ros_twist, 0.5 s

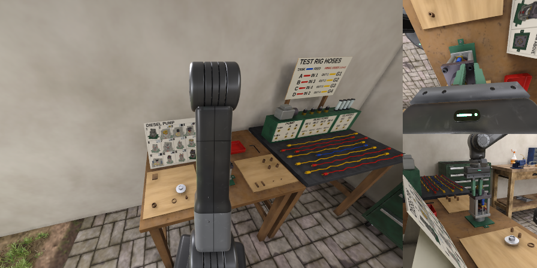R 508 3 162, 0 0 -100, 95 31 0, 19. Base. Camera -80 11 700, 83 11 -55, 13 -99 0

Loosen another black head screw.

twist: {linear: {x: 0.000, y: 0.000, z: 0.000}, angular: {x: 0.00, y: 0.00, z: -2.07}}
gripper: {position: 0.019}
cmd_vel: {linear: {x: 0.000, y: 0.000}, angular: {z: 0.000}}
